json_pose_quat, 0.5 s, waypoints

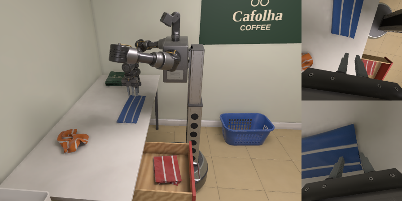R 430 -225 846, 0 6 -100, 0 -100 -6, 45. L 361 261 1071, -1 0 -100, -100 0 1, 20. Base. Camera -4 1602 1723, 14 -88 -46, -99 -14 -4
{"right": {"position": [0.430, -0.225, 0.846], "rotation": [0.030, -1.000, -0.001, 0.002], "gripper": 0.045}, "left": {"position": [0.361, 0.261, 1.071], "rotation": [0.002, 0.707, -0.707, -0.001], "gripper": 0.020}, "base": [0.000, 0.000, 0.000]}

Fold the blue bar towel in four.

{"right": {"position": [0.429, -0.230, 0.814], "rotation": [0.031, -1.000, 0.001, -0.003]}, "left": {"position": [0.361, 0.262, 1.072]}}
